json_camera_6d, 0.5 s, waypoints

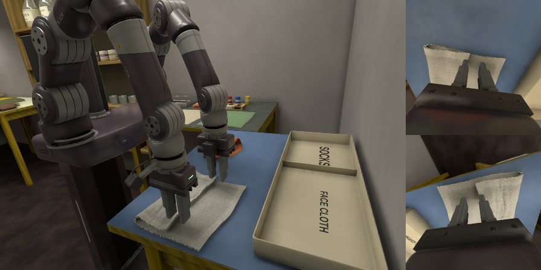R -57 179 523, 8 93 36, -85 -12 51, 28. L 44 114 666, 8 93 36, 86 11 -50, 26. Base. Camera 1188, -9 -93 -35
{"right": {"position": [-0.057, 0.179, 0.523], "rotation": [-0.513, 0.348, -0.784, -0.854, -0.120, 0.506], "gripper": 0.028}, "left": {"position": [0.044, 0.114, 0.666], "rotation": [0.507, -0.349, 0.789, 0.858, 0.114, -0.501], "gripper": 0.026}, "base": [0.000, 0.000, 0.000]}

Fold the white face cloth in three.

{"right": {"position": [-0.002, 0.170, 0.463], "rotation": [-0.514, 0.351, -0.783, -0.854, -0.118, 0.507], "gripper": 0.035}, "left": {"position": [0.103, 0.099, 0.619], "rotation": [0.507, -0.344, 0.790, 0.858, 0.111, -0.502], "gripper": 0.035}, "base": [0.000, 0.000, 0.000]}
